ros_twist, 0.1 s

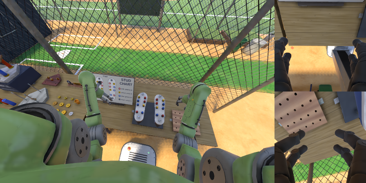R 486 -296 248, 13 -5 -99, 40 92 0, 60, tips 18 -38 147, 18 38 147, -18 37 146, -18 -38 147. L 397 351 286, 0 0 -100, 0 -100 0, 126, tips 18 74 147, 18 -74 147, -18 -74 147, -18 74 147. Base. Camera 103 13 917, 56 10 -83, 18 -98 0

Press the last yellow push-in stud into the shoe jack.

finished: true
